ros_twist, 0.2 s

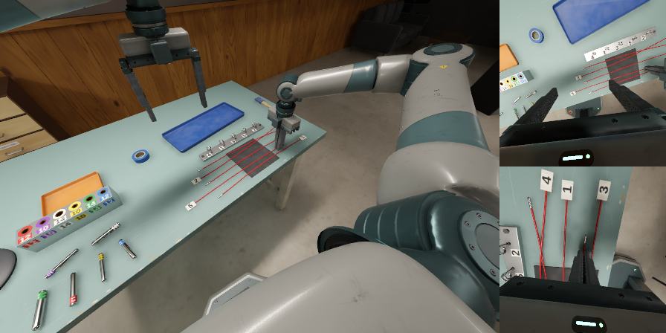R 545 -423 12, 0 0 -100, -99 -14 0, 3. L 584 -79 277, 0 0 -100, 0 -100 0, 128. Camera 123 -41 527, 56 -32 -76, -49 -87 0

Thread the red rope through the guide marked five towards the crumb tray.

right_twist: {linear: {x: 0.002, y: 0.001, z: 0.029}, angular: {x: 0.00, y: 0.00, z: 0.00}}
right_gripper: {position: 0.000}
left_twist: {linear: {x: 0.000, y: 0.000, z: 0.000}, angular: {x: 0.00, y: 0.00, z: 0.00}}
left_gripper: {position: 0.128}
